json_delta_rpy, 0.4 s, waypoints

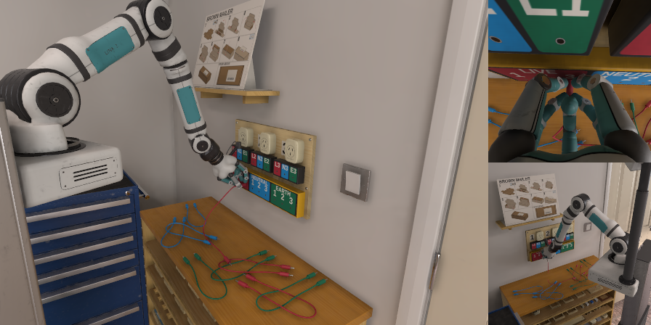R 703 -61 203, 64 -25 -72, -76 -33 -56, 20, tips 0 -18 147, 17 -6 147, -2 15 143, 12 -17 94, -14 5 143. Camera -250 -697 593, 81 53 -26, 55 -84 2

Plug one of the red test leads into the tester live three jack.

{"arm": {"position": {"x": 14.1, "y": -6.1, "z": -5.0}, "rotation": {"roll": -0.5, "pitch": -1.5, "yaw": -0.3}, "grip": 0.10, "index": {"index_x": 0.2, "index_y": -0.2, "index_z": 0.1}, "middle": {"middle_x": -3.6, "middle_y": -22.5, "middle_z": -12.5}, "ring": {"ring_x": 0.0, "ring_y": -0.1, "ring_z": 0.1}, "little": {"little_x": 22.8, "little_y": -2.0, "little_z": -13.1}}}
